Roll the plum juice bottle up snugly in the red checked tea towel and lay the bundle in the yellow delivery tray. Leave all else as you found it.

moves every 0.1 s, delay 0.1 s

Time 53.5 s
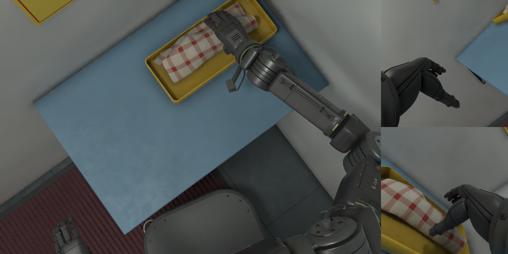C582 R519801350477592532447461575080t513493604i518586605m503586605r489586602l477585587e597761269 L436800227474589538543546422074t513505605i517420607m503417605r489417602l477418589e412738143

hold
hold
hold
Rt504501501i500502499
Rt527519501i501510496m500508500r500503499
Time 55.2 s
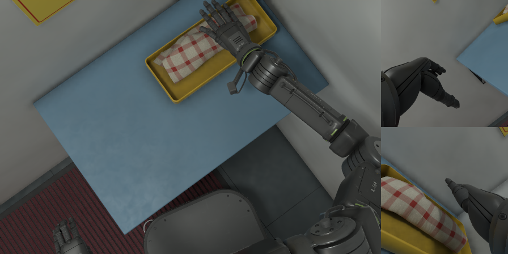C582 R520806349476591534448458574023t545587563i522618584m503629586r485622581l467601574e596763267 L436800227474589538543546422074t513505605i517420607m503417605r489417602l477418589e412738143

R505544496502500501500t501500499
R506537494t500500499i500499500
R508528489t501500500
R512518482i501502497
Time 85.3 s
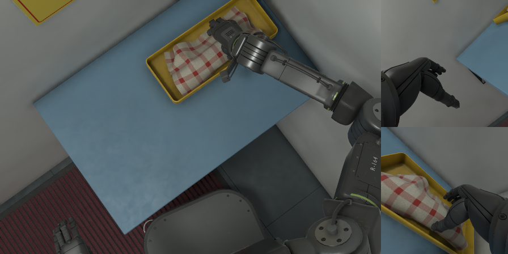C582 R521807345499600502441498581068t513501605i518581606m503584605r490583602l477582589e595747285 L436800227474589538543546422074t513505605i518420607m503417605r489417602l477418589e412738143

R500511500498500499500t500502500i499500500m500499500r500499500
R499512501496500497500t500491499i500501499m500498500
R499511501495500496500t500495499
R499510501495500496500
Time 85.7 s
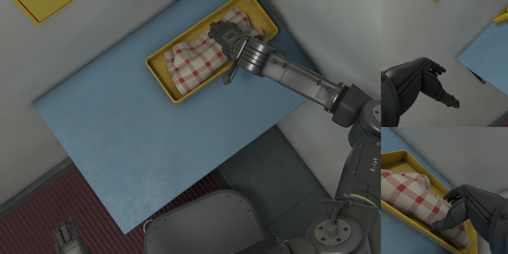C582 R521810345500600500441500581064t513503605i517578606m503580605r490580602l477578590e594748285 L436800227474589538543546422074t513505605i518419607m503417605r489417602l477418589e412738143

Li500498499
Li500498499
Li500498499
hold
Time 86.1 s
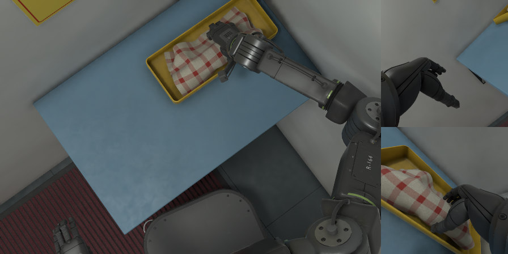C582 R521812345503600496441505581066t513500604i518578606m503579605r490580602l477579590e592748286 L436800227474589538543546422074t513505605i518421607m503417605r489417602l477418589e412738143

Li500496498
Li500496498
R500502500498500499500 Li500496498
R500504500496500498500
R500506501494500496500
R500508501491500494500
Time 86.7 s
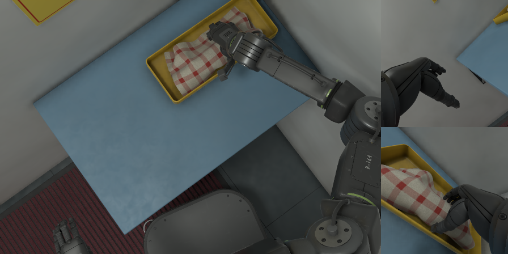C582 R521813345505600493441509581066t513500604i518578606m503579605r490580602l477578590e590748286 L436800227474589538543546422074t513505605i517421607m503417605r489417602l477418589e412738143

R500509500490500493500
R500508500491500493500
R500506499493500495500
hold
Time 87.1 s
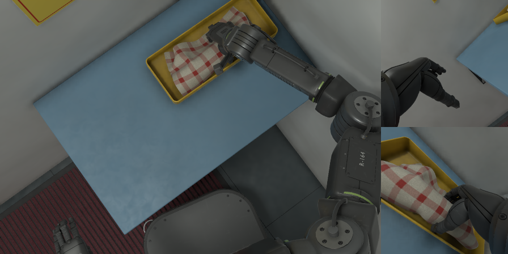C582 R521815345512598483443521579066t513500604i518578606m503579605r490580602l477578590e585748289 L436800227474589538543546422074t513505605i517420607m503417605r489417602l477418589e412738143

hold
hold
hold
Rt500504500i500498500m500497500r500497500l500497501
Rt500510500i500493500m500492500r500492500l500491501
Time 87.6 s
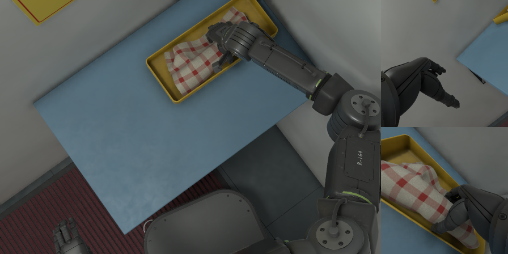C582 R521815345513597482443523579065t513500604i518578606m503578605r490579602l477578591e585748289 L436800227474589538543546422074t513505605i517420607m503417605r489417602l477418589e412738143

Rt500513500i500489500m500488500r500488500l499488501
Rt500513500i500489500m500488500r500488500l499489500
Rt500501500i500489500m500489500r500489500l499496500
Rt500516499i500494499m500497499r500496500l500501500
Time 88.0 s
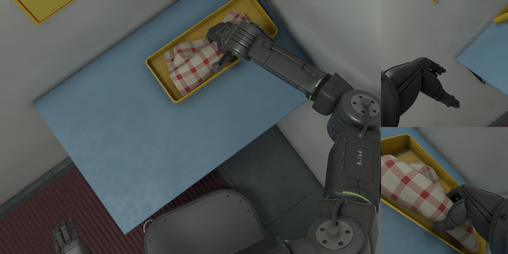C582 R521815345513597482443523579053t514503604i518569606m503569606r489568602l477566592e585748289 L436800227474589538543546422074t513505605i517420607m503417605r489417602l477418589e412738143

Rt501533494i500487498m500494498l500501500
Rt503548488i499481496m500490497r500498500
Rt503545487l500499500
Ri499478496r500495500l500498500
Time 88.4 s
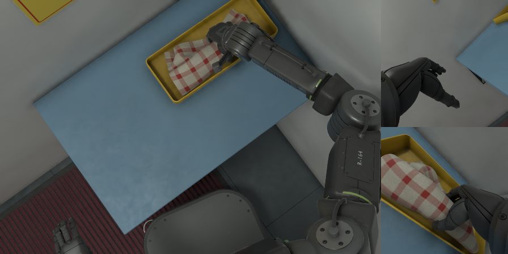C582 R521815345513597482443523579051t514507604i517570605m503570605r489569603l477568592e585748289 L436800227474589538543546422074t513505605i517420607m503417605r489417602l477418589e412738143

Rt503544487m501487498
R500501500t503544486i500476495m501486497r500494499l500497500
Rr501494499l500497500
Rm501485497
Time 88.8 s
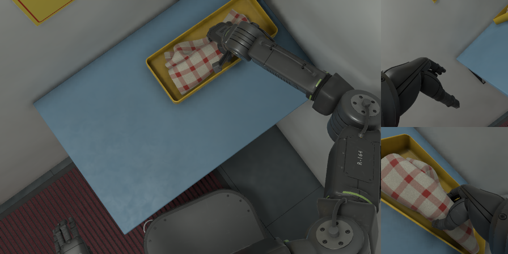C582 R521815345513597482443523579050t515507604i516570605m503570605r489568603l477566592e585748289 L436800227474589538543546422074t513505605i517420607m503417605r489417602l477418589e412738143

Rr501494499l500497500
Rt502545485i501476495 Li500497499
R500498500502500501500
R500494500504499503500
R500489500508499505500i500476495
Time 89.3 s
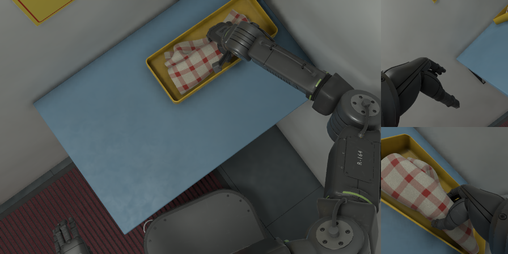C582 R521815345513598482443522579050t516507604i517570605m503570605r490568602l477565592e585748289 L436800227474589538543546422074t513505605i517420607m503417605r489417602l477418589e412738143

R500484500512499508500
R501482499515500511500
R501482498518500513500
R502485497519500515500
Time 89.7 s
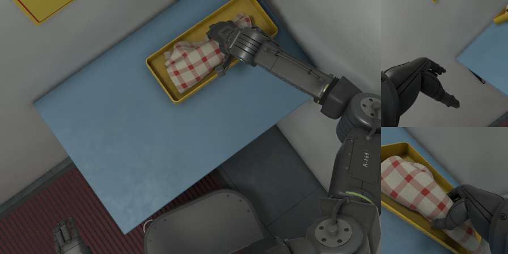C582 R521811346504600495441506580050t516508604i518571605m503570605r490567602l476565592e593748286 L436800227474589538543546422074t513505605i517420607m503417605r489417602l477418589e412738143

R502488496520499515500m500485497
R501490496519499515500
R501491496518499514500r500495499
R501492497516499512500i500474495r500495499
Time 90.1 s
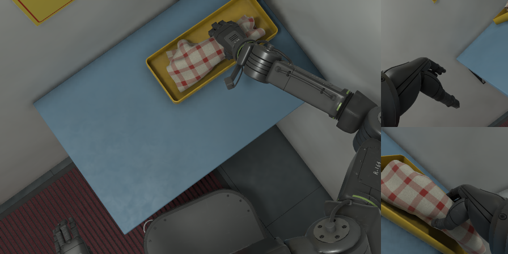C582 R521807346488598516441480579050t516508604i517571605m503569605r490567602l476565592e600751278 L436800227474589538543546422074t513505605i517420607m503417605r489417602l477418589e412738143

R501494497513499509500
R501496498509500506500
Rr500495500
hold
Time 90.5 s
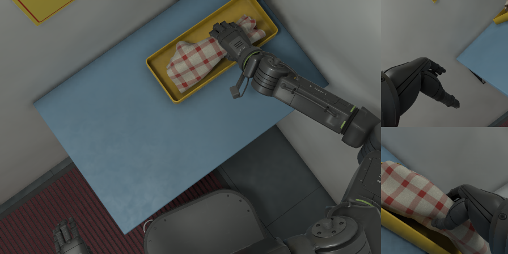C582 R521805345478593529444464574049t516508604i517571605m503569605r489566602l476565592e602755273 L436800227474589538543546422074t513505605i517420607m503417605r489417602l477418589e412738143

hold
Rr501494499
hold
hold
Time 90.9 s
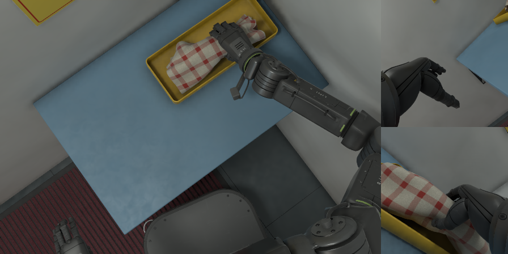C582 R521805345478593530444463574049t516508604i517571605m503569605r489565602l477565592e602755272 L436800227474589538543546422074t513505605i517420607m503417605r489417602l477418589e412738143

hold
hold
hold
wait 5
R497505502
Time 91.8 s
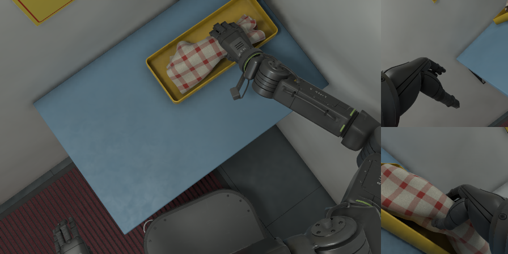C582 R521805345478593530444463574049t516508604i517571605m503569605r490565602l477565592e602755272 L436800227474589538543546422074t513505605i517419607m503417605r489417602l477418589e412738143

R495510506 Li500498499
R492515510 Li500498499
R492518512l500498500
R492518509
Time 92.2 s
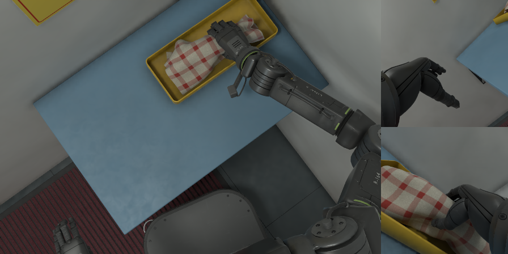C582 R518809348478593530444463574049t516508604i517571605m503569605r490565602l477565592e598757273 L436800227474589538543546422074t513505605i517421607m503417605r489417602l477418589e412738143

R494516506
R497514503 Li500496498
R499512501
hold
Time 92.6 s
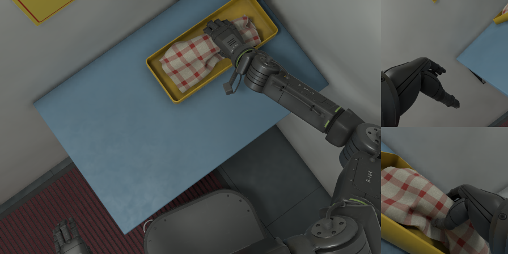C582 R517814350477593530444462574049t516508604i517571605m503569605r490566602l476565592e593759274 L436800227474589538543546422074t513505605i517421607m503417605r489417602l477418589e412738143

R501505499
R500503499
hold
hold
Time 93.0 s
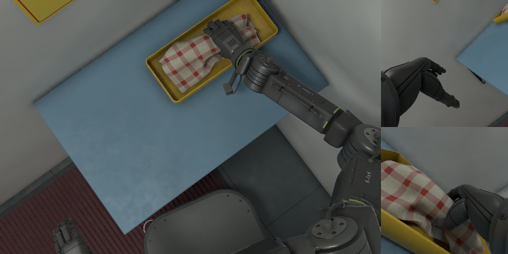C582 R517815350477593530444462574049t517508604i517571605m503569605r490566602l476565592e593760274 L436800227474589538543546422074t513505605i517420607m503417605r489417602l477418589e412738143

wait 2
R501492499499500499500
R502481498e514483510
R503465496498500498500
R503453492497500497500
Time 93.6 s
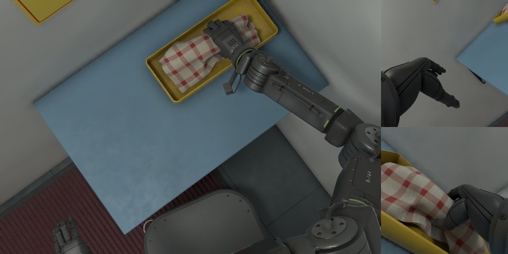C582 R517812350478593529444464574049t517508604i517571605m503569605r490566602l476565592e596757275 L436800227474589538543546422074t513505605i517420607m503417605r489417602l477418589e412738143

R499449481494500496500
R492453468493499495500
R484465454492499494500
R477479442491499494500
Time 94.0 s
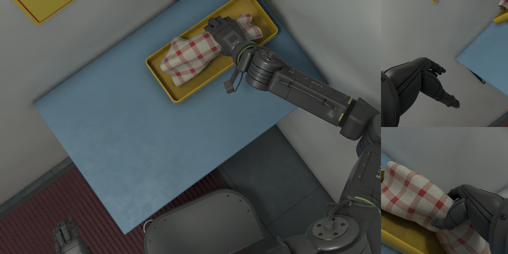C582 R516797344482595524443470576049t517508604i517571605m503569605r490566602l476565592e602749278 L436800227474589538543546422074t513505605i517420607m503417605r489417602l477418589e412738143

R473490436491499494500
R471496433490500494500
R470498433490500494500
R469498432490500494500e476517501
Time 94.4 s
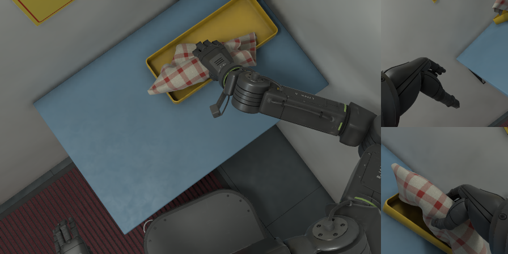C582 R509794324489598515441482578049t517508604i517571605m503569605r490566602l476565592e599753277 L436800227474589538543546422074t513505605i517420607m503417605r489417602l477418589e412738143

R469498433491499493500e471518501
R470499434491499494500e467519500
R472499440492499494500e467512507
R474499446492499496500e467484533
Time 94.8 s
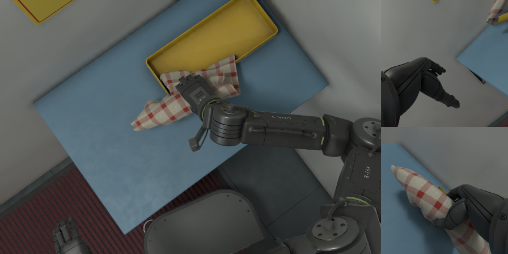C582 R499794303497600505439494579049t517508604i517571605m503569605r490566602l476565592e590759276 L436800227474589538543546422074t513505605i517420607m503417605r489417602l477418589e412738143

R476499452493499496500e462450561
R476503451492500495500e444423576
R477508449491500493500e424416569
R477511448490501491500e414428548
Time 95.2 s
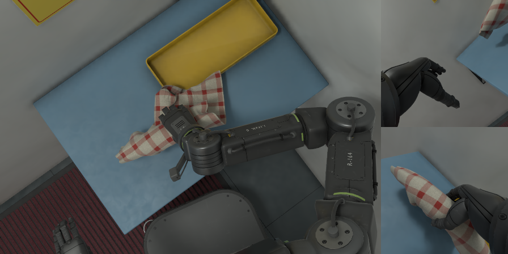C582 R490794285501600497438503579049t517508604i517571605m503569605r490565602l476565592e573743295 L436800227474589538543546422074t513505605i517419607m503417605r489417602l477418589e412738143

R477512449491501491500e416448526
R479510456492501493500e431467510
R483508464494500495500e447479502
R490504477495500497500e467486499
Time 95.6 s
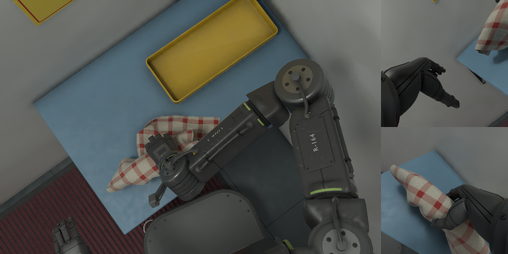C582 R483798269510599488440515578049t517508604i517571605m503569605r490565602l476565592e550731301 L436800227474589538544546422074t513505605i517419607m503417605r489417602l477418589e412738143

R495502488e483490500
R499500496
hold
Li501497499
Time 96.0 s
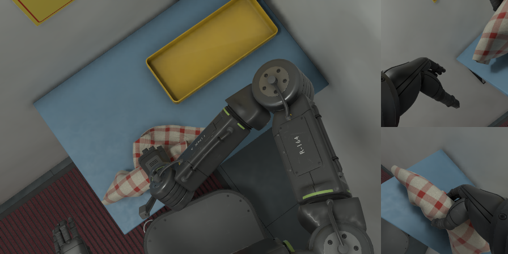C582 R481798265512598485440519578049t517508604i517571605m503569605r490565602l476565592e546729301 L436800227474589538543546422075t513505605i517419607m503417605r489417602l477418589e412738143

hold
Li500498499
hold
hold
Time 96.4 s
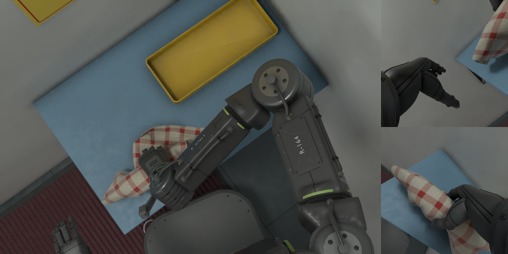C582 R481798265512598485440519578049t517508604i517571605m503569605r490565602l476565592e546729301 L436800227474589538543546422074t513505605i518420607m503417605r489417602l477418589e412738143

hold
hold
hold
hold
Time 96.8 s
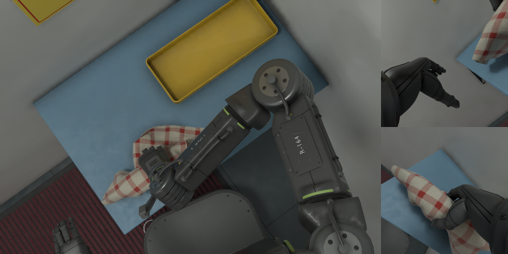C582 R481798265512598485440519578049t517508604i517571605m503569605r490565602l476565592e546729301 L436800227474589538543546422074t513505605i517420607m503417605r489417602l477418589e412738143

hold
hold
R498493504e496484504
R494485509501501501500e491471506
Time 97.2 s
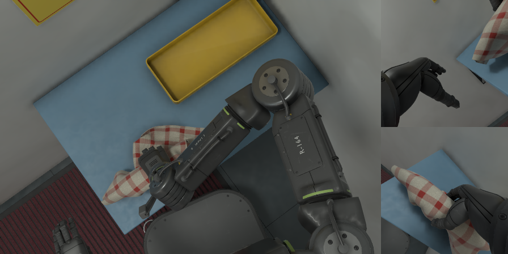C582 R481798265512598485440519578049t517508604i517571605m503569605r490565602l476565592e545729301 L436800227474589538543546422074t513505605i517420607m503417605r489417602l477418589e412738143

R489474516e487454508
R486466521501502501500e485443507
R483460524e488437506
R483458526501502501500e492444504
